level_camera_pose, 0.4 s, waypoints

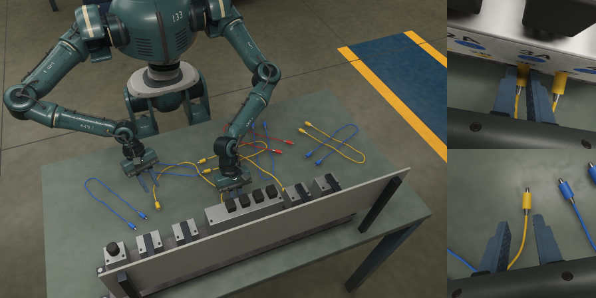R -247 986 629, 30 87 -40, -80 0 -60, 28. L 45 1002 569, 19 87 -45, -94 2 -35, 13. Base. Camera 1056, 0 78 62, 100 0 0
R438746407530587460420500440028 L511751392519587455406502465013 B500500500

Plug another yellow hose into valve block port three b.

L512751390519586453406502465000
